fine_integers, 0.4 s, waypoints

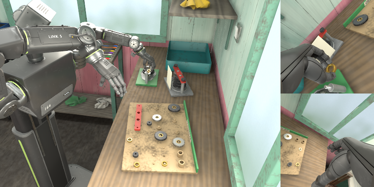R 424 8 416, 0 0 -100, 100 0 0, 81, tips 13 -10 103, 18 89 104, 3 90 105, -11 90 102, -24 88 86. L 278 632 146, 0 0 -100, -96 -29 0, 20, tips 13 -23 105, 20 -56 105, 6 -55 105, -8 -36 47, -18 -35 43. Base. Camera 836 -567 883, -38 73 -57, 89 46 0
42413,778,41644,-22214,-22207,48,8060,1252,-1037,10329,1775,8900,10427,330,8963,10528,-1055,8991,10218,-2367,8785,8576,27817,63198,14551,25222,-18693,75,1981,1303,-2315,10465,1989,-5565,10522,560,-5547,10533,-849,-3605,4704,-1834,-3506,4310,0,0,0

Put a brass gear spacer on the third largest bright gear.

42430,760,41637,-22219,-22201,43,8060,1252,-1034,10329,1776,8898,10428,330,8961,10528,-1056,8989,10218,-2367,8783,8577,23208,71701,14463,25601,-18192,-53,472,1394,-3558,10094,1858,-4987,10308,460,-4951,10282,-860,-3640,4736,-1806,-3508,4313,-28,-28,1
